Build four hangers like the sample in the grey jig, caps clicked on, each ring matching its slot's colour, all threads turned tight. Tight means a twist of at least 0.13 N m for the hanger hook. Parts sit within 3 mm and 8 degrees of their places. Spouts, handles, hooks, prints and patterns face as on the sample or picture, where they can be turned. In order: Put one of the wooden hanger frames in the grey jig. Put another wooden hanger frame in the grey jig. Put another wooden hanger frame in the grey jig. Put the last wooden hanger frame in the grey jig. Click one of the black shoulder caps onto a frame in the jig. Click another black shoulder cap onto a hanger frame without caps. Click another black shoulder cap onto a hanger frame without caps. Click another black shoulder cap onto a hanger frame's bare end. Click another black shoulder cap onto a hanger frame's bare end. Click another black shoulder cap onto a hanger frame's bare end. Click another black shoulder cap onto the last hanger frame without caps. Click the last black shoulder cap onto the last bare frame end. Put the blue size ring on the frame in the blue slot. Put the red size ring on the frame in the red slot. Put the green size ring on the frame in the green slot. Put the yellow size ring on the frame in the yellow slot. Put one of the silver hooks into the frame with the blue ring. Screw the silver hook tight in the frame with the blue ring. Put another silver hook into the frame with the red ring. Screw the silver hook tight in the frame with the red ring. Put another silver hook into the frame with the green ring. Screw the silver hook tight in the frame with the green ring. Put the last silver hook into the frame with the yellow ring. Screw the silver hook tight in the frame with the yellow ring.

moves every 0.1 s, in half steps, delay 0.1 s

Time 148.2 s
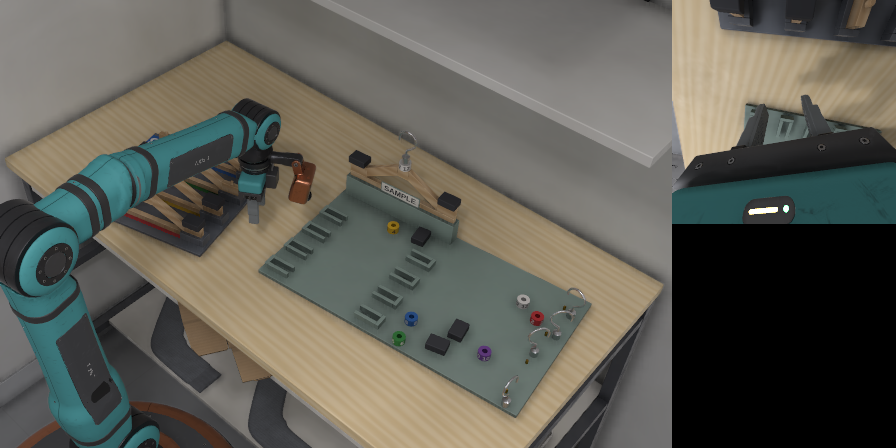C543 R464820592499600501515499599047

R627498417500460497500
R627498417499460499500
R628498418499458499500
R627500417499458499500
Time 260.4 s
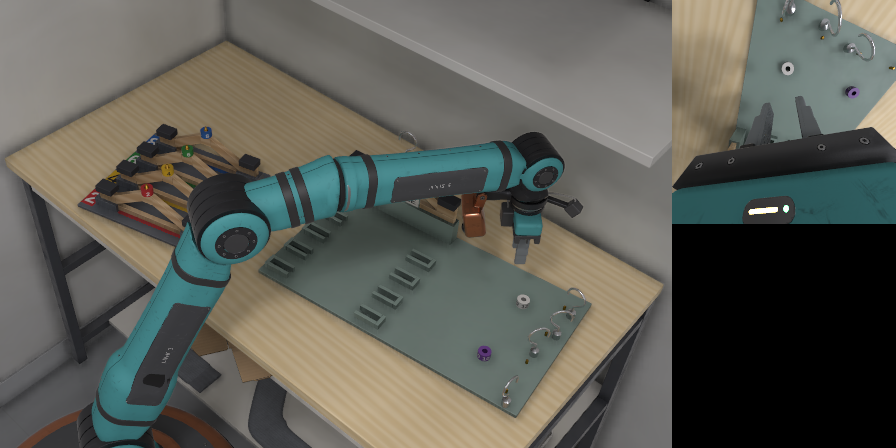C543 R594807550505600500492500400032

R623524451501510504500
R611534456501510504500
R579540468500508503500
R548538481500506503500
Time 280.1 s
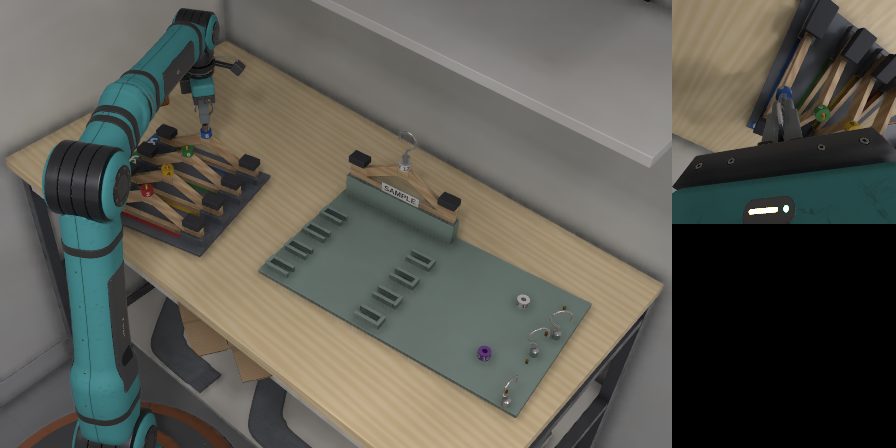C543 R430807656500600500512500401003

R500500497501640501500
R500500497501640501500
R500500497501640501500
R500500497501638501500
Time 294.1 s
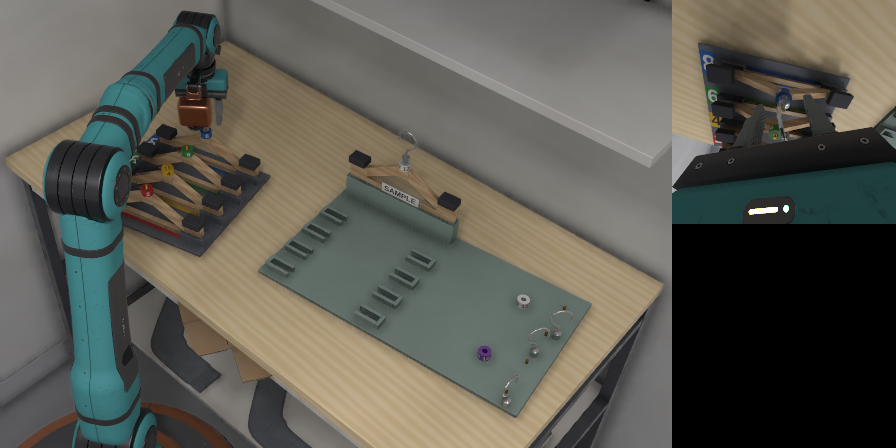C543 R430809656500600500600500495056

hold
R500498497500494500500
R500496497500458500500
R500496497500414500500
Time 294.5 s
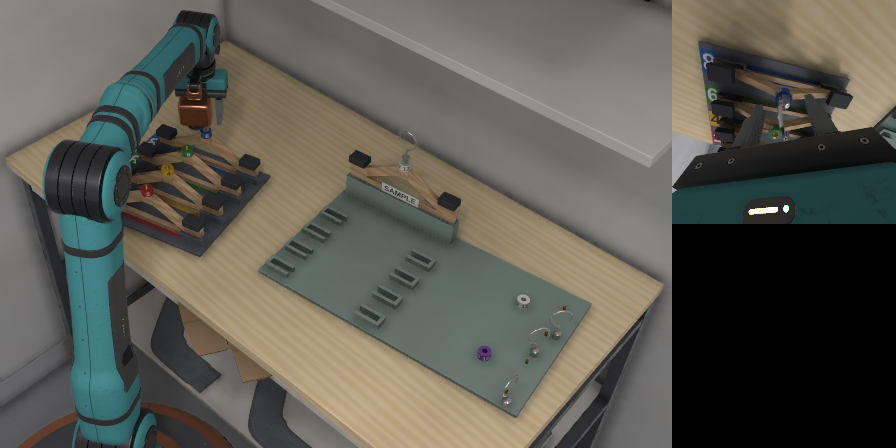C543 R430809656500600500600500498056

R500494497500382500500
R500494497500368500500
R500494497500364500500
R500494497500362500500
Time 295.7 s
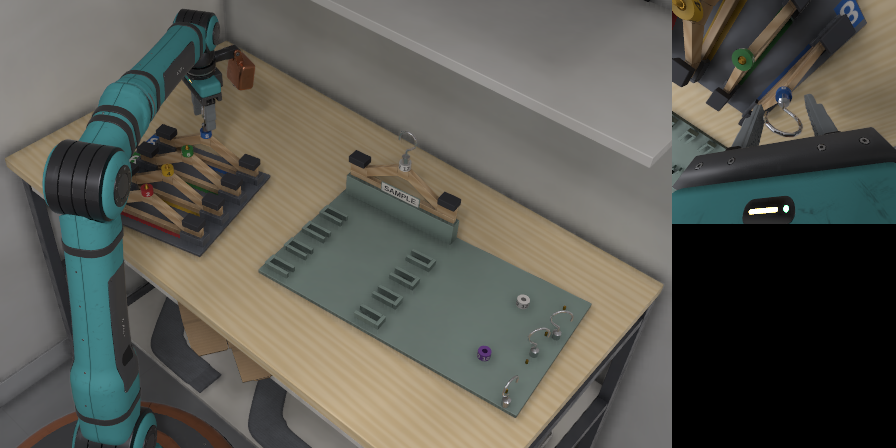C543 R430808656500600500442500581056

R500498497500362500500
R500498497500370500500
R500498497500406500500
R500498497501448501500
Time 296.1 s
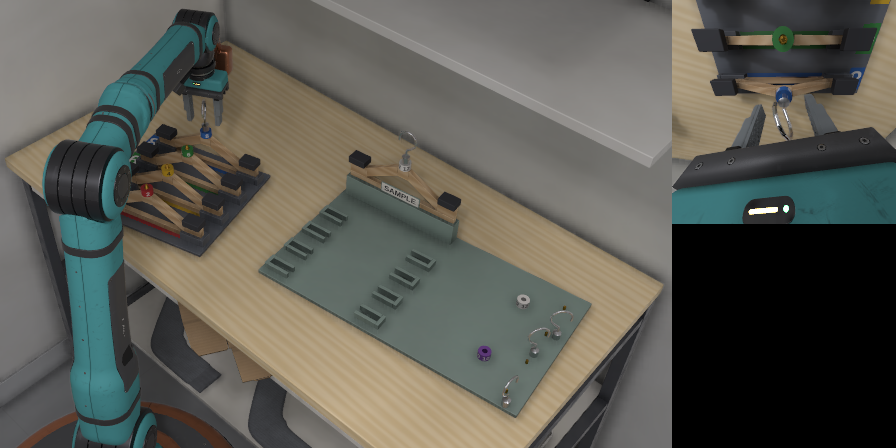C543 R430808656501600500402501519056

hold
R500496497500496500460
R500496497500500500460
R500496497500500500460
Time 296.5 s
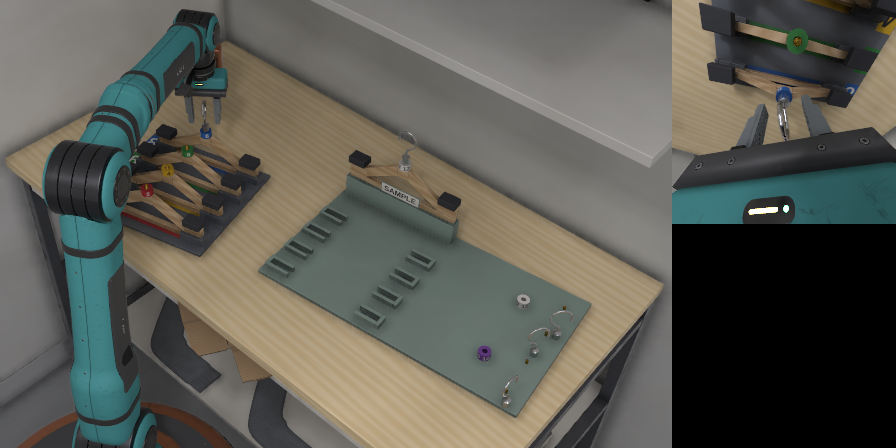C543 R430808656500600500400500504037

R501498499500500500474
hold
hold
hold
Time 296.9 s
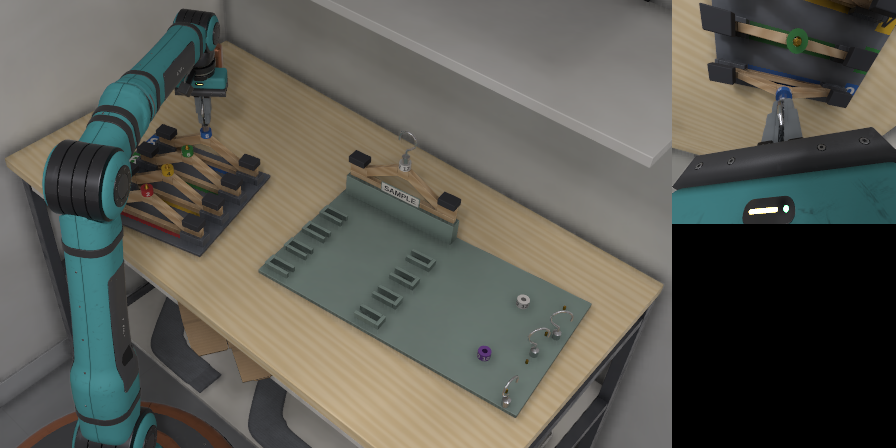C543 R430808656500600500400500504003

R500498497
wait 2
R500498497500534500509
R500500497500568500500
R500502497500594500500
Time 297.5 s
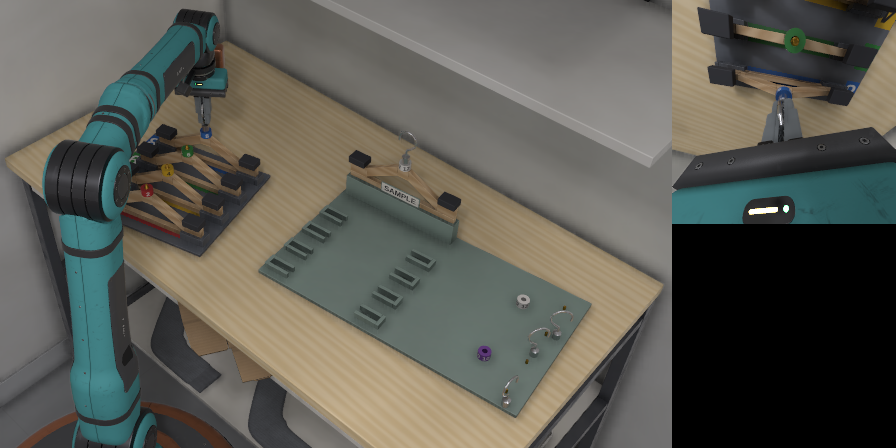C543 R430808656500600500401500513004

R500502497500598500500
R501502499500572500500
R501502499500540500500
hold
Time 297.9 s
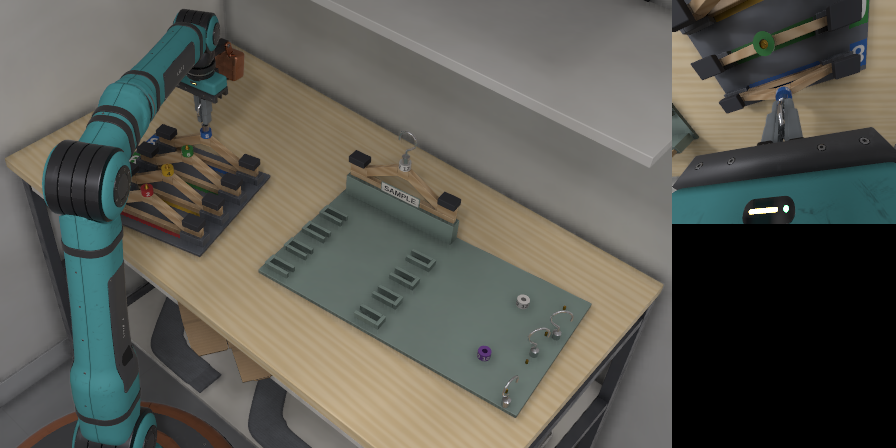C543 R430808656500600500418500558004

hold
hold
hold
R500504497500534500500
R500504497500568500500
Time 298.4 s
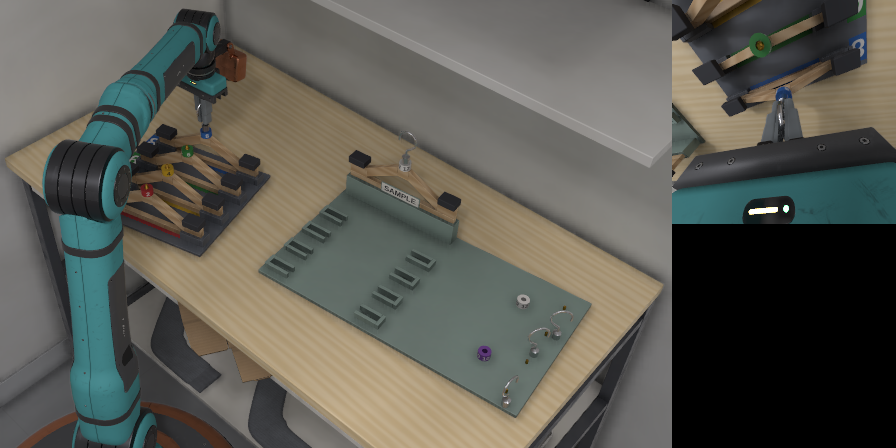C543 R430808656500600500421500561004

R500504497500594500500
R500504497500598500500
R500504497500572500500
R500504497500540500500
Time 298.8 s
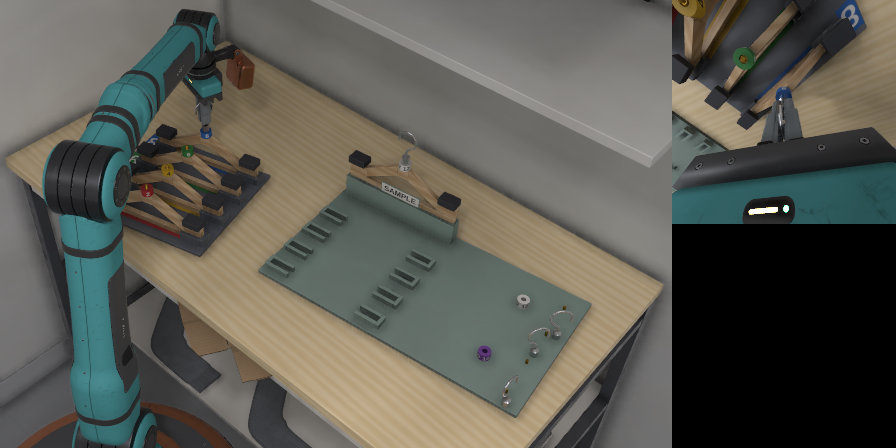C543 R430808656500600500453500588004

hold
hold
hold
hold
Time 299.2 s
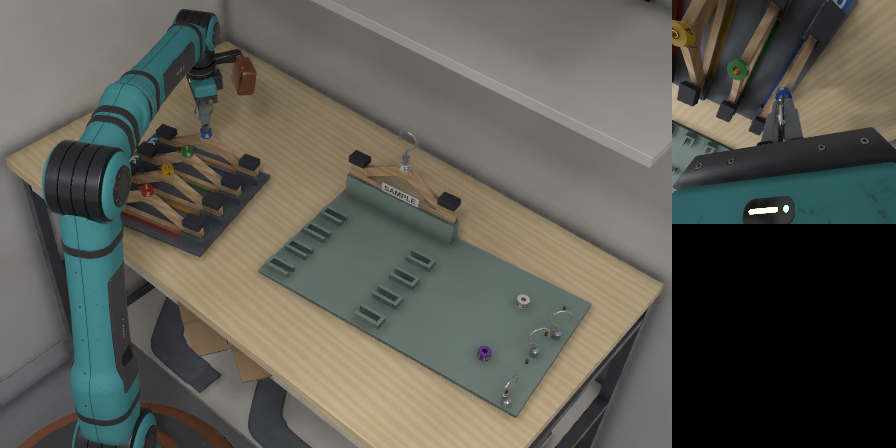C543 R430808656500600500470500595004

R501504499500534500500
R501504499500568500500
R501504499500594500500
R500504497500598500500
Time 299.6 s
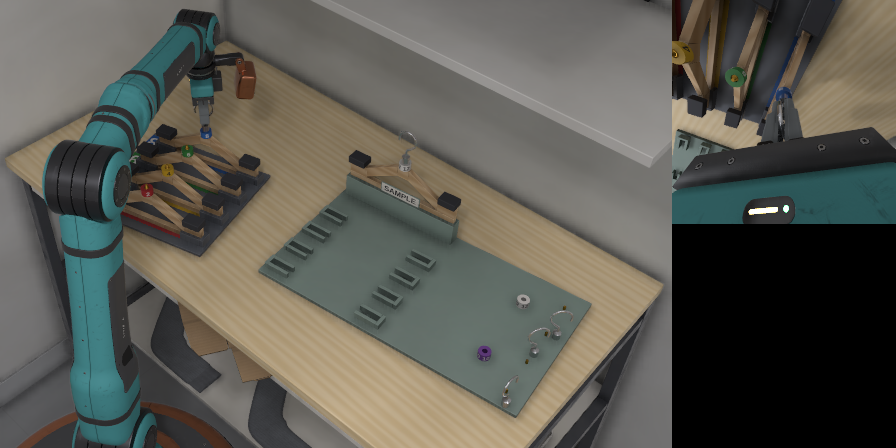C543 R430808656500600500491500600004

R500504497500572500500
R500504497500540500500
hold
hold
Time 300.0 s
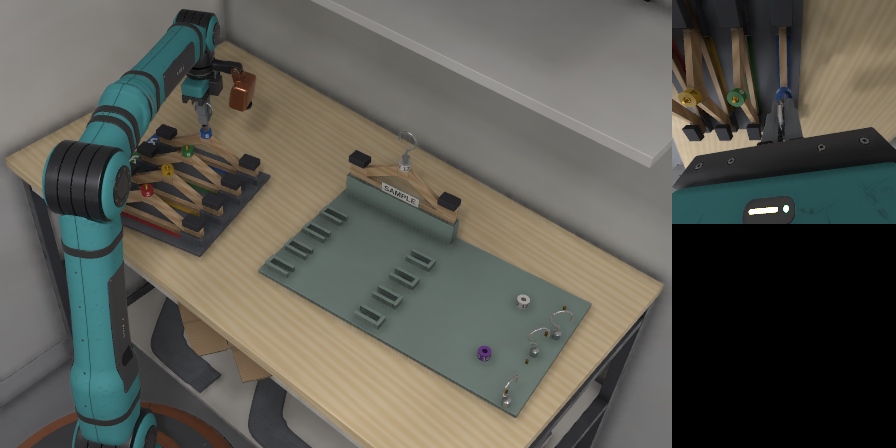C543 R430808656500600500529500596004

hold
hold
R500504497500534500500
R500504497500568500500
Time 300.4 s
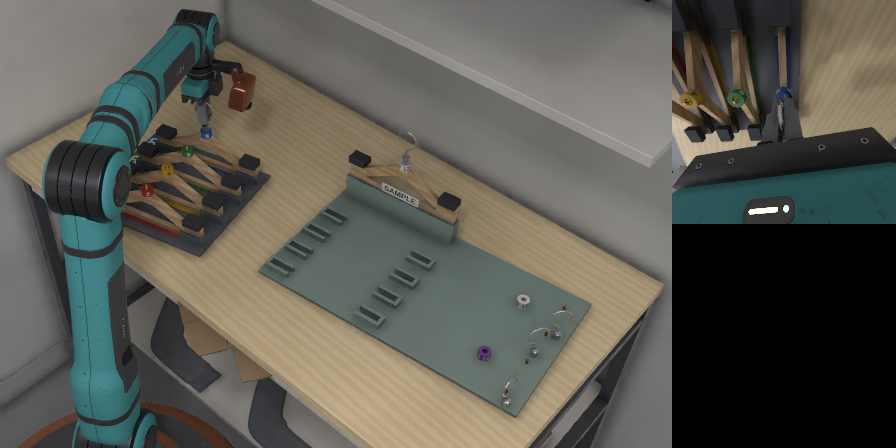C543 R430808656500600500531500595004

R500504497500594500500
R501504499500598500500
R501504499500572500500
R501504499500540500500
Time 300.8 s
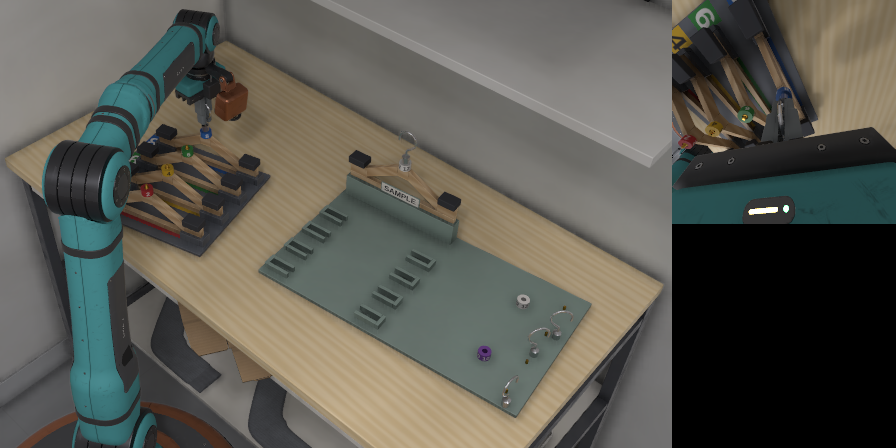C543 R430808656500600500572500570004

hold
hold
hold
hold
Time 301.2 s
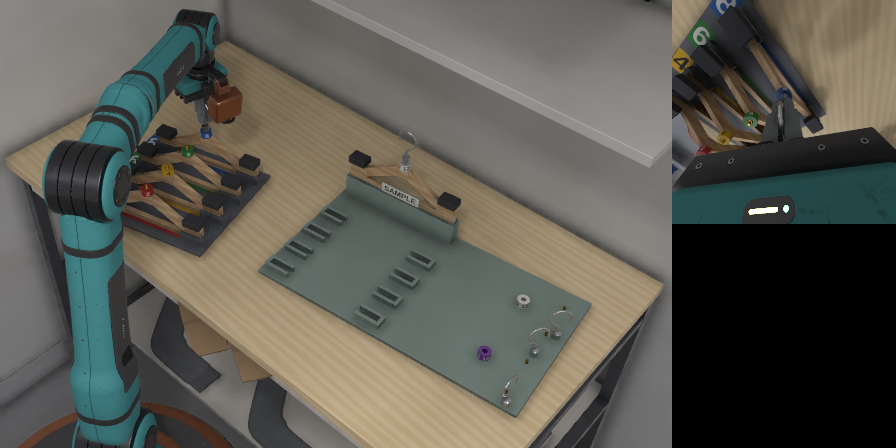C543 R430808656500600500579500561004

R500504497500534500500
R500504497500568500500
R500504497500594500500
R500504497500598500500
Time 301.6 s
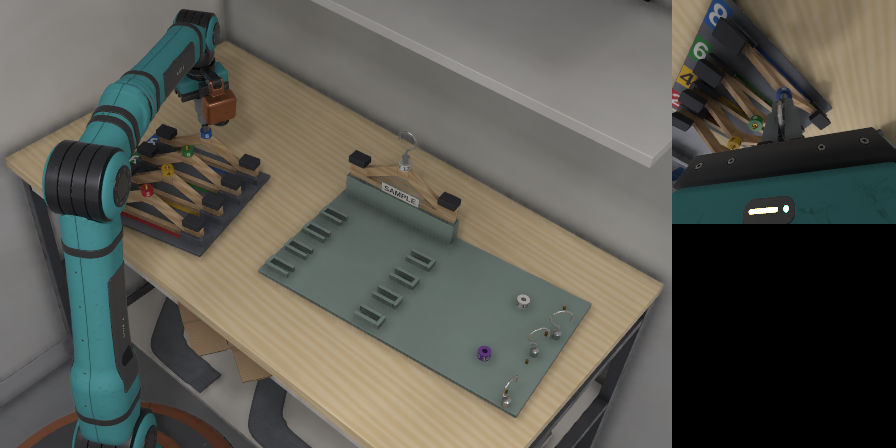C543 R430808656500600500591500542004

R500504497500572500500
R500504497500540500500
hold
hold
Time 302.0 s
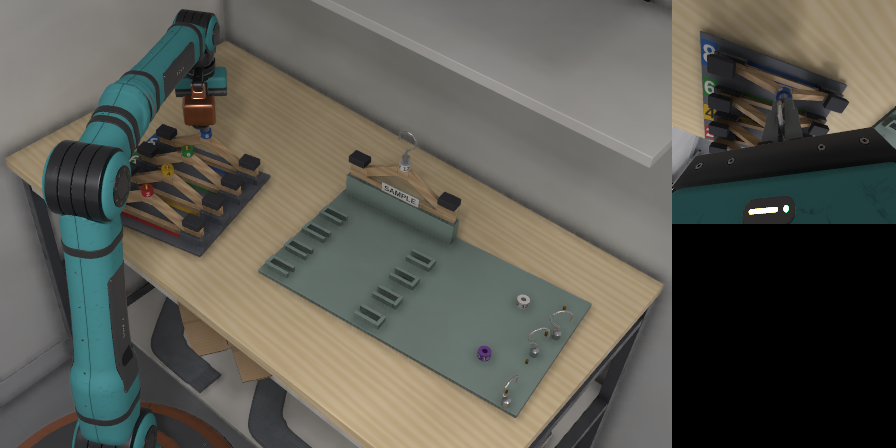C543 R430808656500600500600500506004

hold
hold
R501504499500500500540
R501504499500500500540
R500502497500500500540
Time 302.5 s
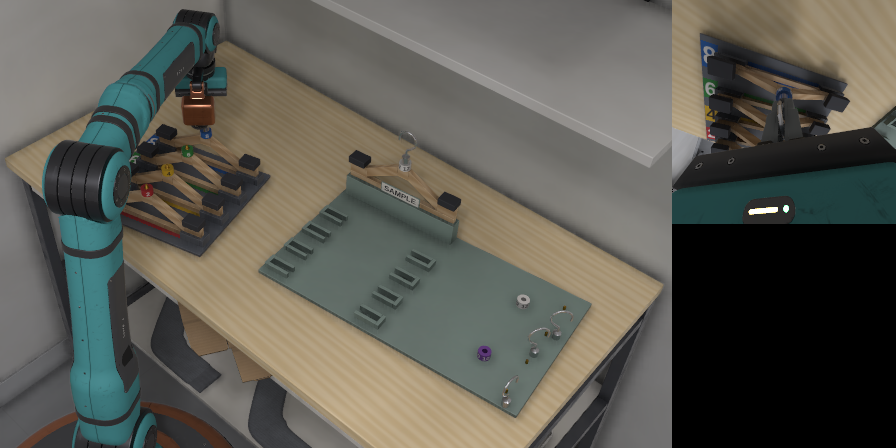C543 R430808656500600500600500504010

R500496497500500500524
hold
hold
R500496497500476500500
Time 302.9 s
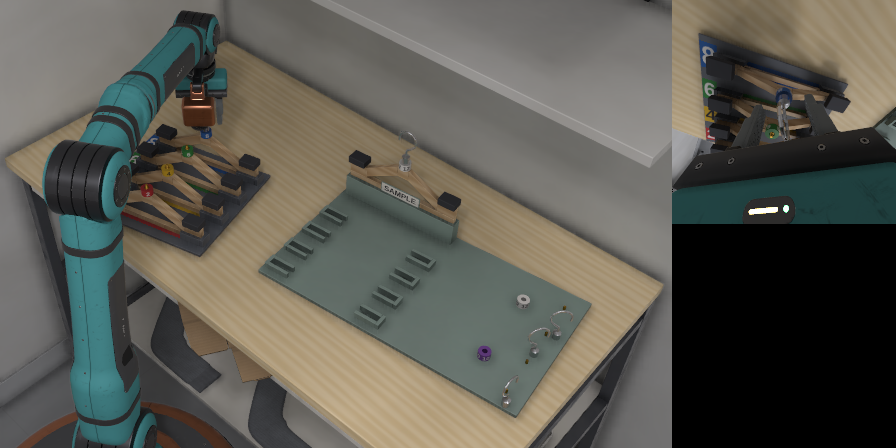C543 R430809656500600500600500504056

R500496497500434500500
R500494497500396500500
R500494497500374500500
R500494497500366500500
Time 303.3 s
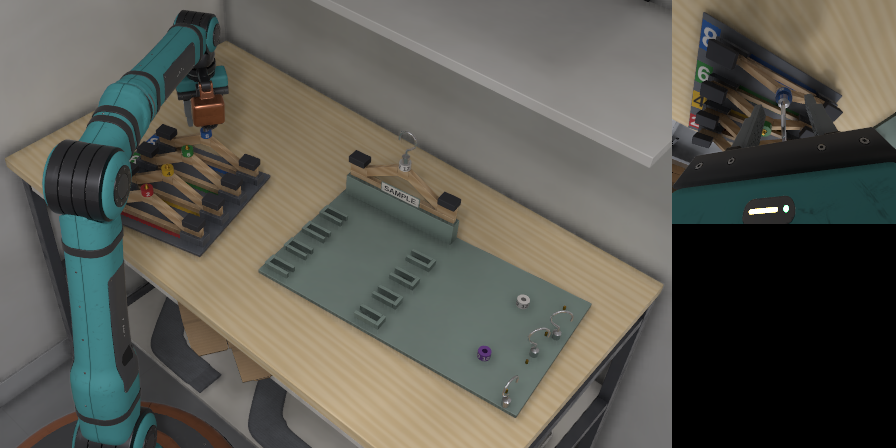C543 R430808656500600500595500532056

R499494499500362500500
R499496499500362500500
R499496499500362500500
R500498497500362500500
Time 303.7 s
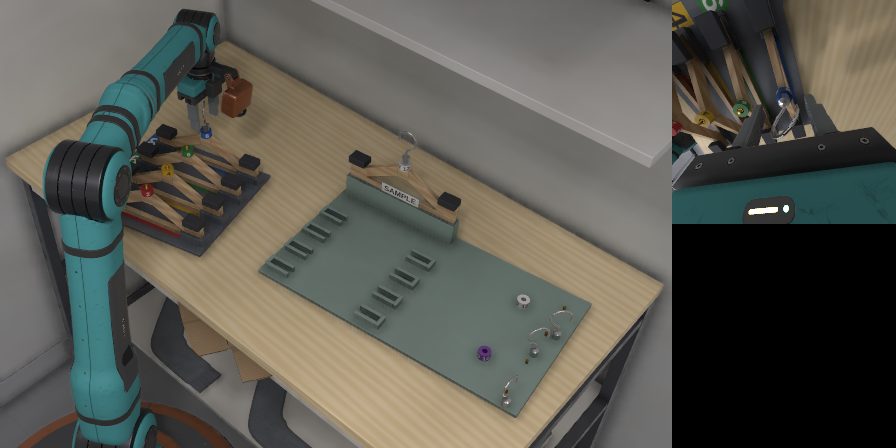C543 R430808656500600500545500589056

R500498497501362499500
R500498497501362499500
R500496497500364500500
R501496499500364500500
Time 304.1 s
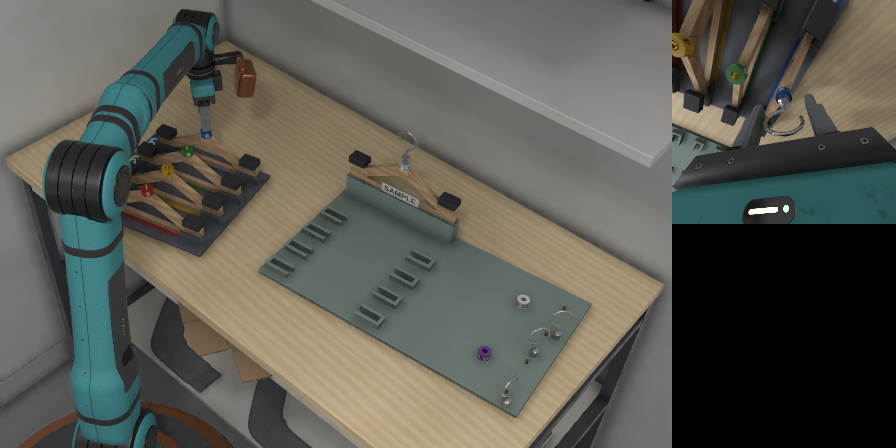C543 R430808656500600500469500595056

R501498499500362500500
R500498497501362501500
R500498497501362501500
R500496497500386500500
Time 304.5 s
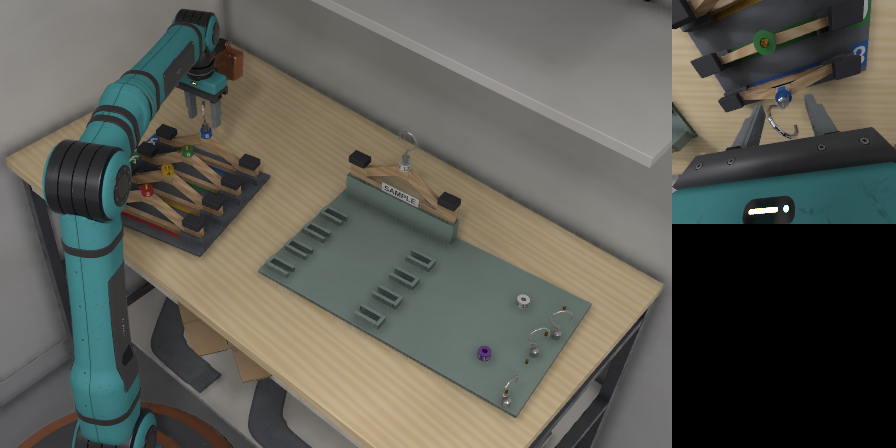C543 R430808656500600500411500545056

R500496497500428500500
hold
hold
R501498499500498500460
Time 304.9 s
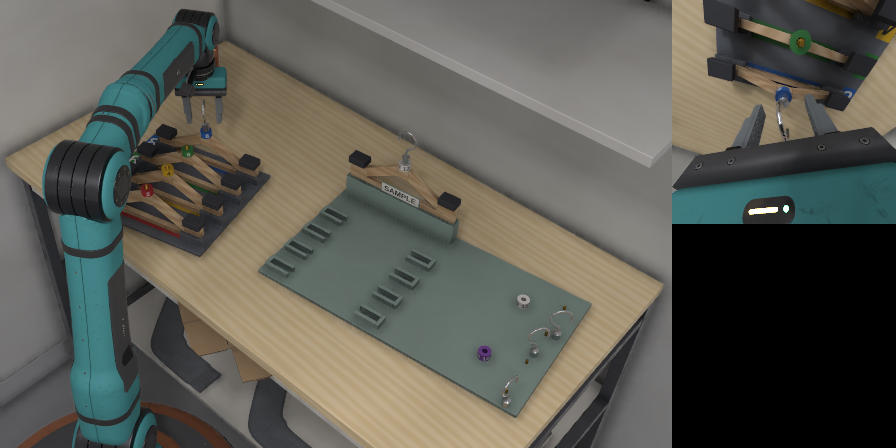C543 R430808656500600500400500497056

R501498499500500500460
R501498499500500500460
R500498497500500500470
hold
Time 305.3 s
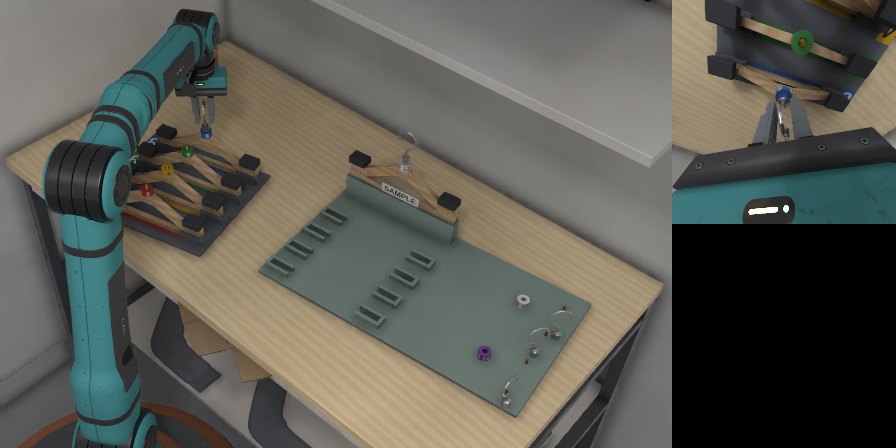C543 R430808656500600500400500495012

hold
hold
hold
R500498497500534500509
R500500497500568500500
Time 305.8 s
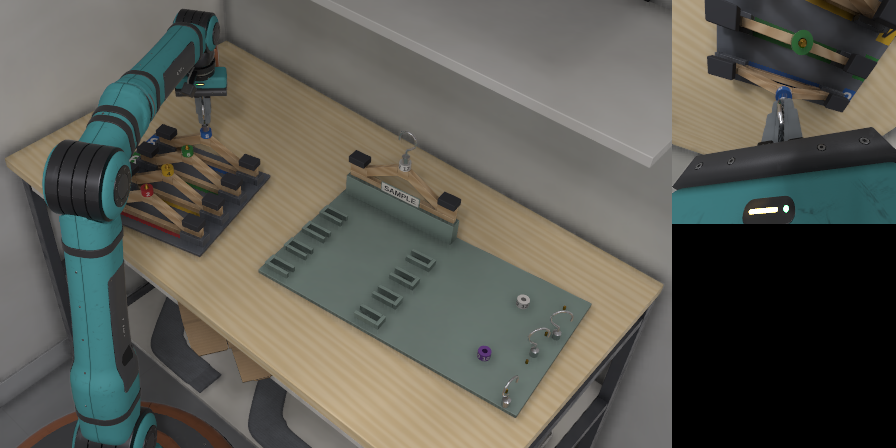C543 R430808656500600500400500495003

R500500497500594500500
R500502497500598500500
R500502497500572500500
R500502497500542500500
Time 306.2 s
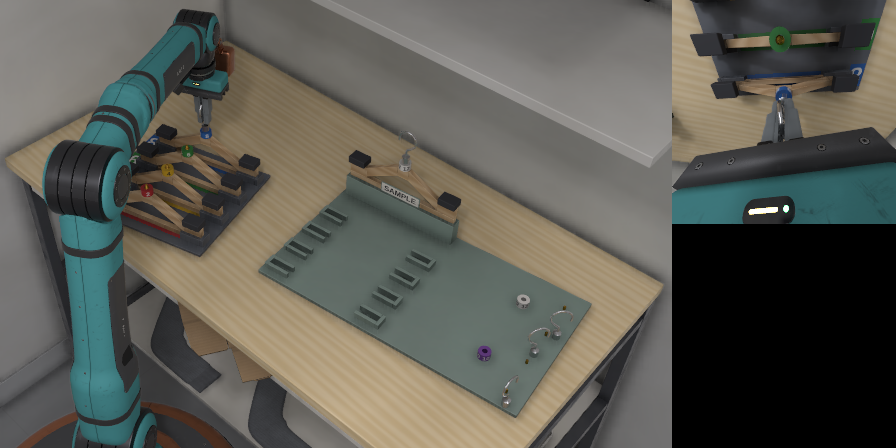C543 R430808656500600500407500538004

hold
hold
hold
hold
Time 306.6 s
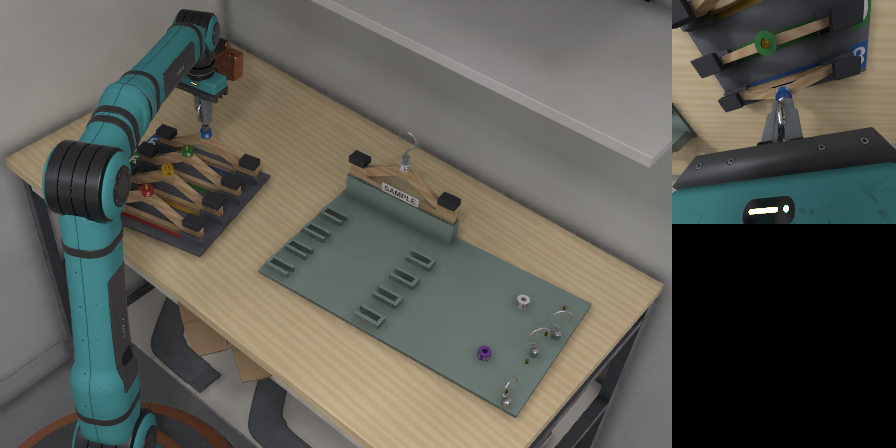C543 R430808656500600500415500553004

R501502499500534500500
R501504499500568500500
R500504497500594500509
R500504497500598500509
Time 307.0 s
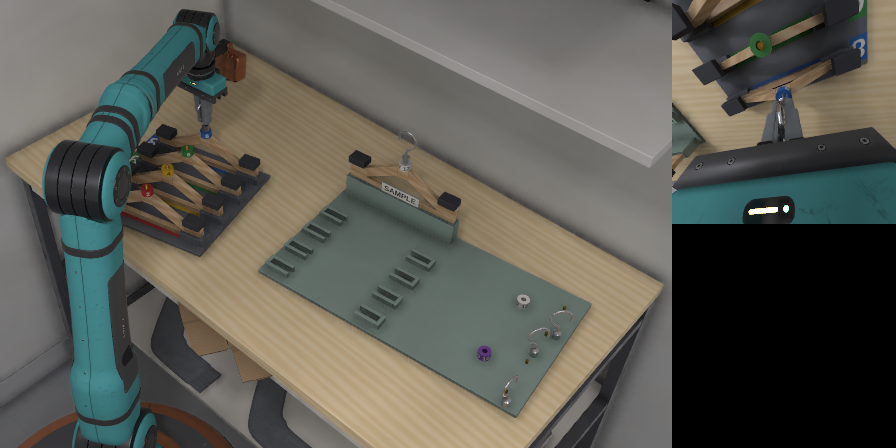C543 R430808656500600500424500565005

R499504499501576501509
R499502499501546501509
R499502499501522501509
R499502499501512501509
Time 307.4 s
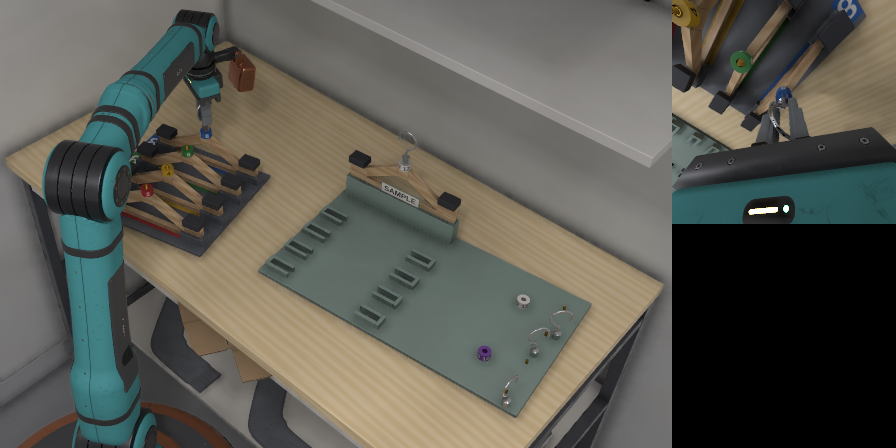C543 R430808656501600500457500590014

hold
R500502497500504500509
hold
hold
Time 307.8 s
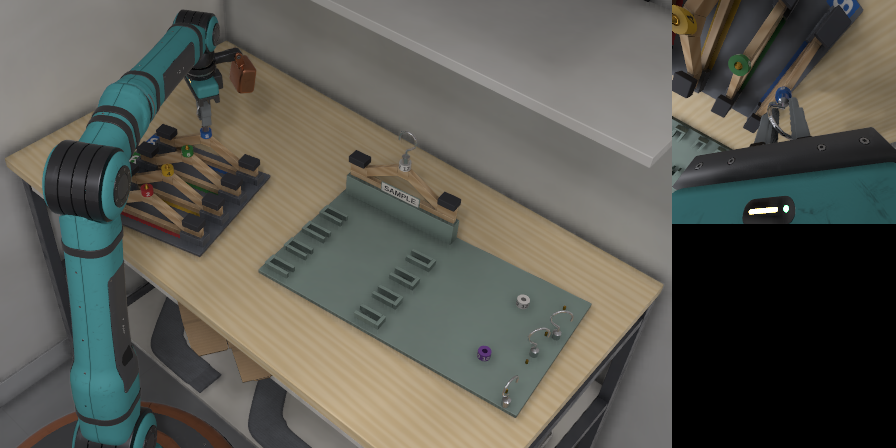C543 R430808656500600500461500592016

hold
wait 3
R499502499500502503540
hold
hold
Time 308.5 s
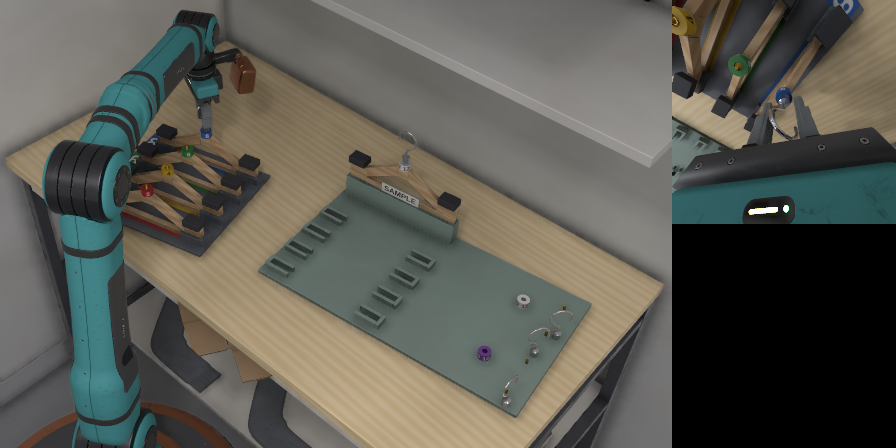C543 R430809656500600500461500592039

R500496497500500500500
hold
hold
hold
R500496497500468500500
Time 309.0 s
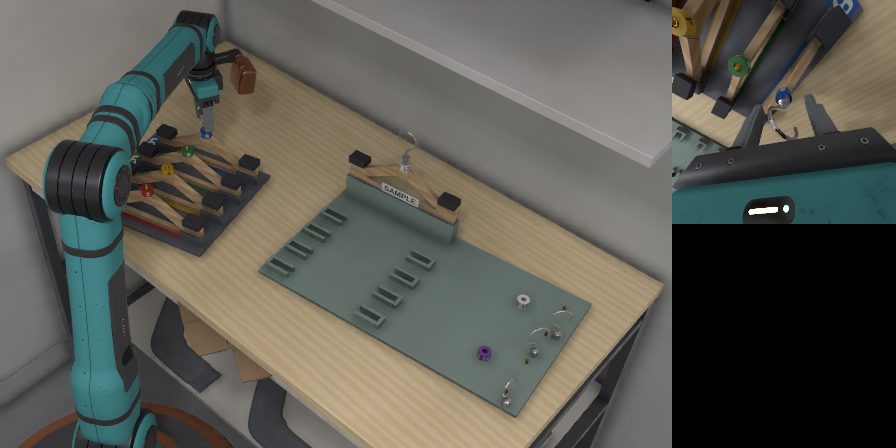C543 R430809656500600500462500592056

R500496497500436500500
R500494497500412500500
R500494497500408500500
R501496499500432500500
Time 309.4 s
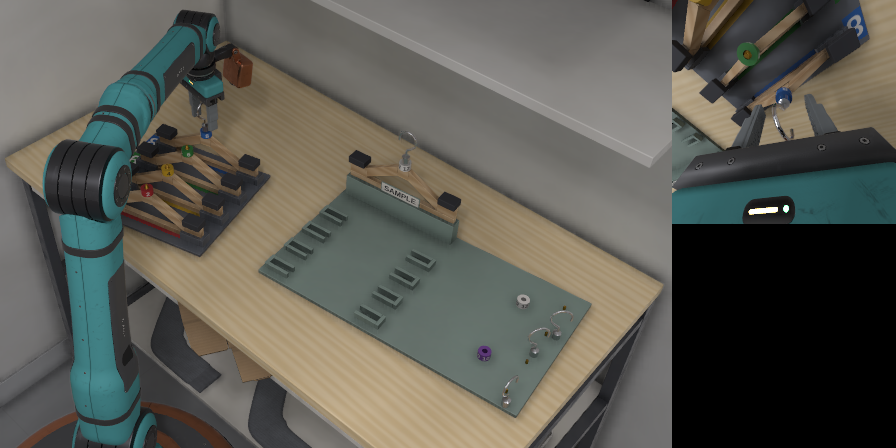C543 R430808656500600500433500574056

hold
hold
R500496497501496501460
R500496497501500501460
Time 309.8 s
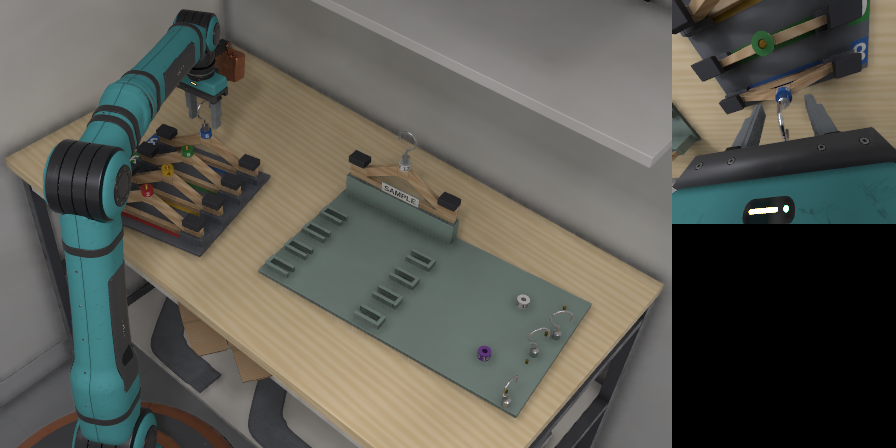C543 R430808656500600500418500557055

R500496497501500499460
R500498497501500499476
hold
R500498497500500500500
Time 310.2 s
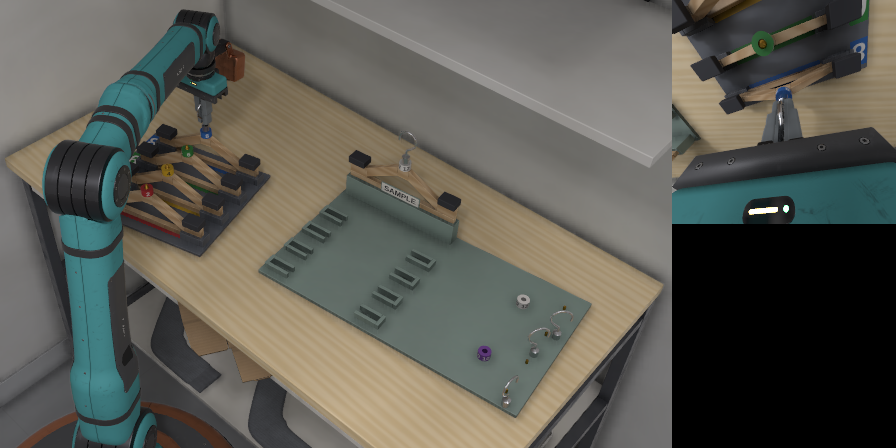C543 R430808656500600500418500557003

hold
hold
R500498497500458500500
R500498497500416500500
R500498497500384500500
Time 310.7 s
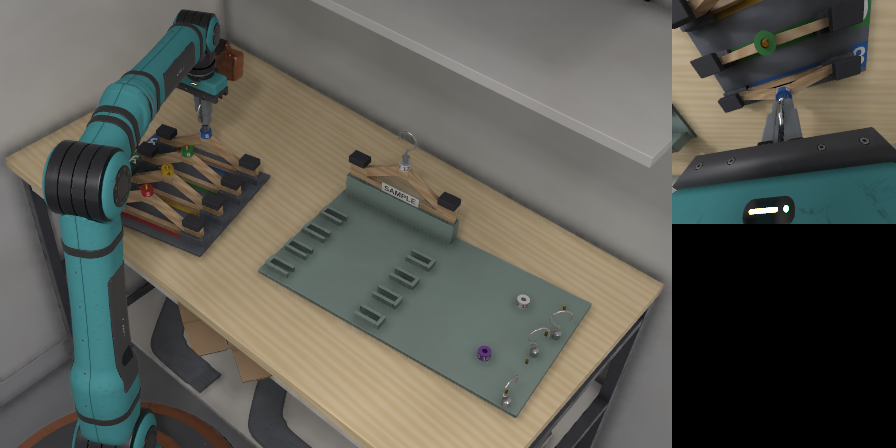C543 R430808656500600500412500548003

R500498497500372500500
R500498497500370500500
R501498499500370500500
R501498499500370500500
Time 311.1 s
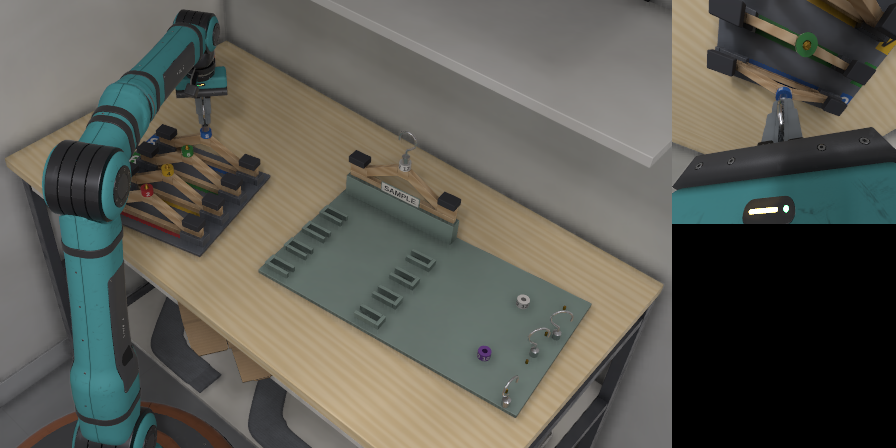C543 R430808656500600500402500479003

R501498499500370500500
R500498497500370500500
R500498497500370500500
R500498497500368500500
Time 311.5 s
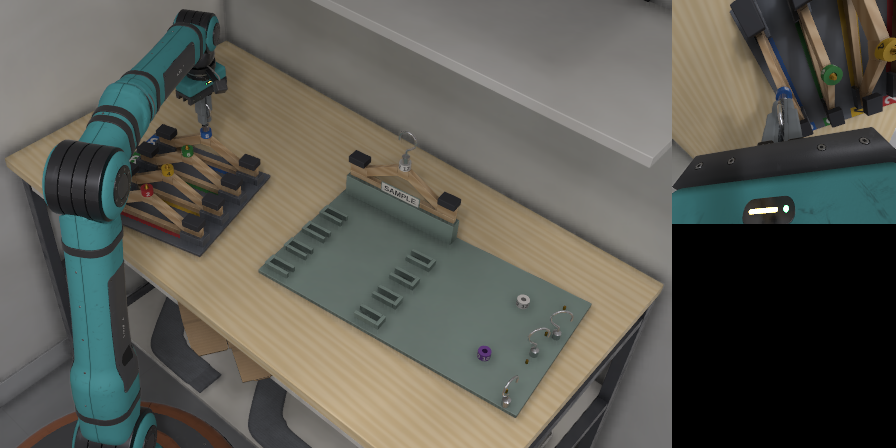C543 R430808656500600500442500418003

R500498497500368500500
R501498499500370500500
R501498499500370500500
R501498499500370500500
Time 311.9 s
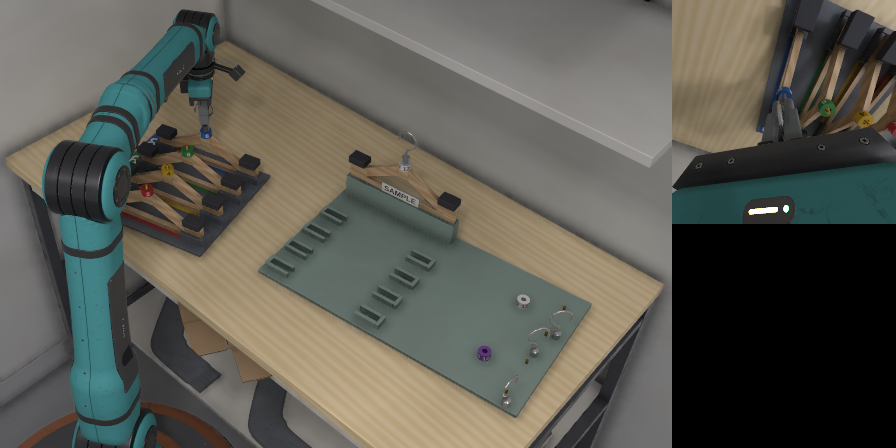C543 R430808656500600500513500401003

R500498497500370500500
R500498497500370500500
R500498497500376500540
R500498497500410500540
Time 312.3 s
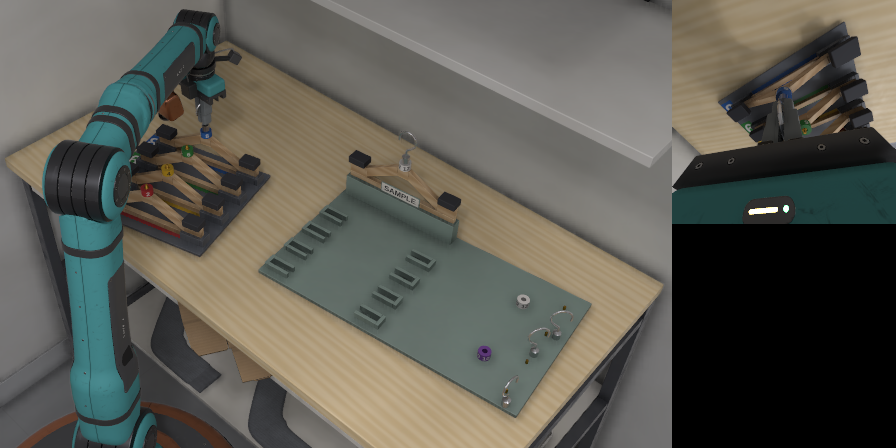C543 R430808656500600500577500436003

R500498497500450500540
R499496499500480500525
hold
hold
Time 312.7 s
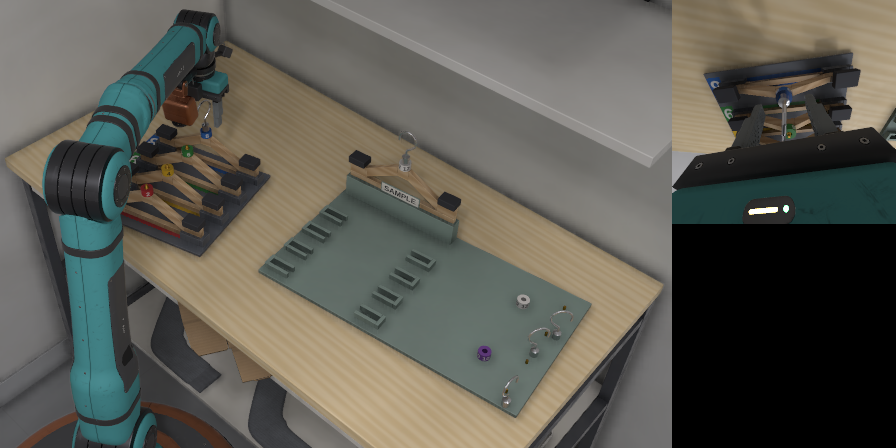C543 R430808656500600500593500462056

R501498499500508500500
R501498499500546500500
R500496497500588500500
R500496497500618500500
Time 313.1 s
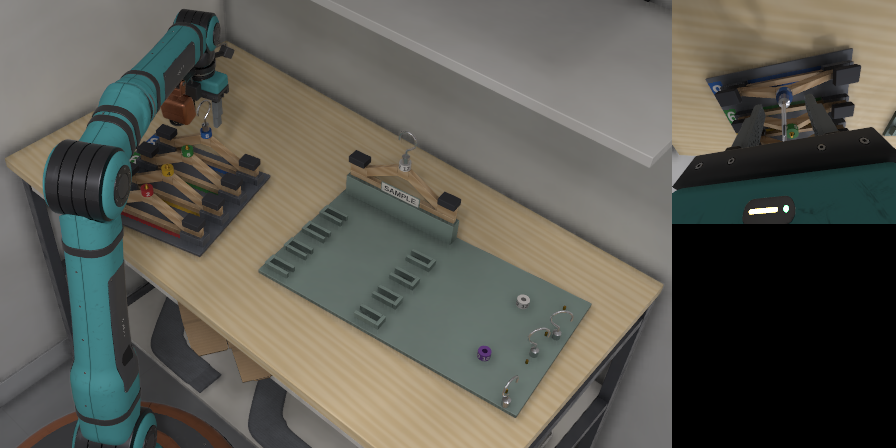C543 R430808656500600500587500451056

R500496497500632500500
R500496497500636500500
R500496497500638500500
R500496497501640499500
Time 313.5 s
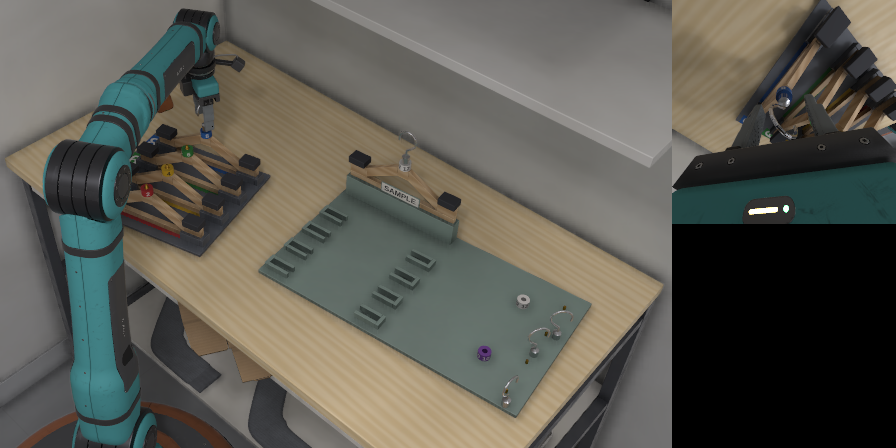C543 R430808656500600500531500405056

R500498497501640499500
R500498497503638500500
R501498499501638501500
R501498499501638501500
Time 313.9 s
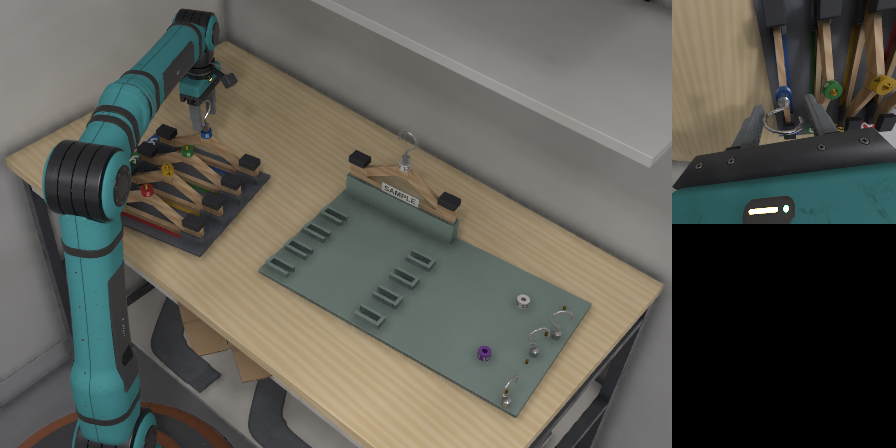C543 R430808656500600500454500411056

R500498497500638500500
R500498497500638500500
R500496497500638500500
R500496497501640499500
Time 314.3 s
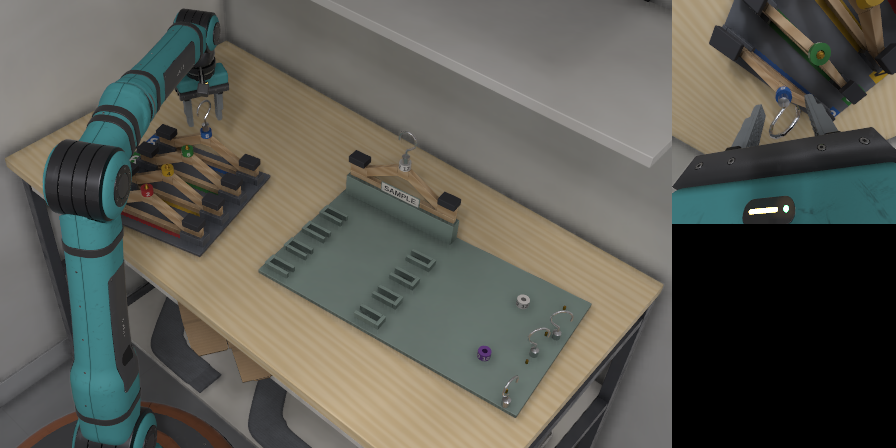C543 R430808656500600500405500470056

R500496497501640499500
R500498497501640499500
R500498497500638500500
R500498497500638500500
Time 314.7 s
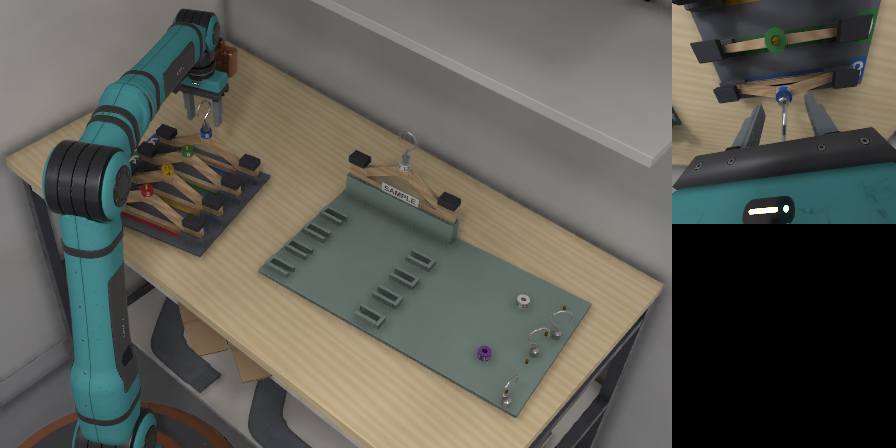C543 R430808656500600500412500547056

R499498499500638500500
R499496499500638500500
R500496497500638500500
R501496499500638500500
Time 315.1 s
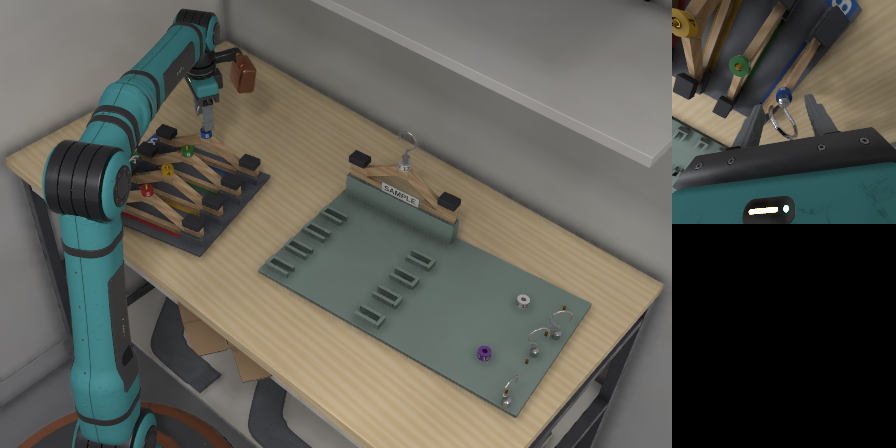C543 R430808656500600500471500596056

R501498499500638500500
R501498499500640500500
R500498497500640500500
R500498497500638500500
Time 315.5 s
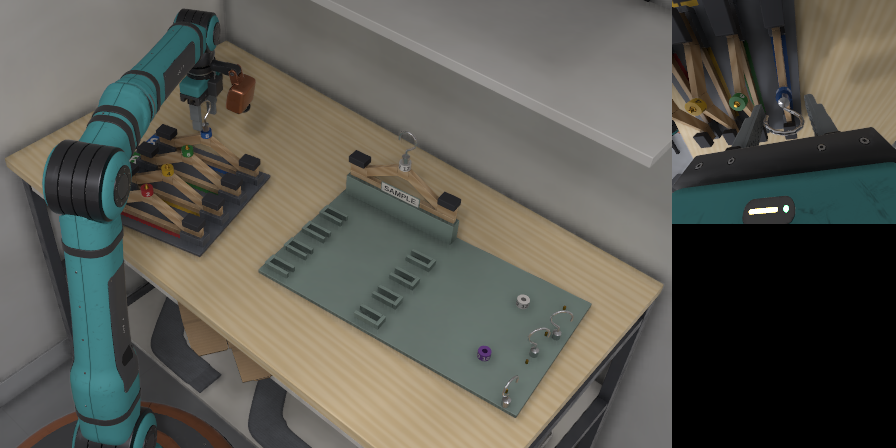C543 R430808656500600500548500588056

R500498497500638500500
R499498499500638500500
R500498497500632500500
R500496497500594500500
